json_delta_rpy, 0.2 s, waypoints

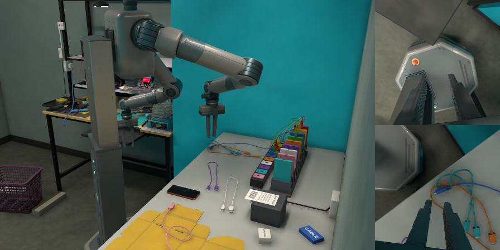R 424 -124 915, 0 0 -100, 100 -9 0, 22. L 85 328 736, -4 -23 -97, 99 -16 0, 40. Base. Camera -393 -1644 1605, 38 86 -35, 91 -41 0

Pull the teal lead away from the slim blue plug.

{"right": {"position": {"x": 0.4, "y": 0.1, "z": -0.1}, "rotation": {"roll": -0.1, "pitch": -0.1, "yaw": -0.1}}, "left": {"position": {"x": 0.3, "y": 0.3, "z": -0.2}, "rotation": {"roll": -0.1, "pitch": -0.4, "yaw": -0.5}}, "base": {"forward": -0.1, "left": -0.1, "turn_left": 0.0}}
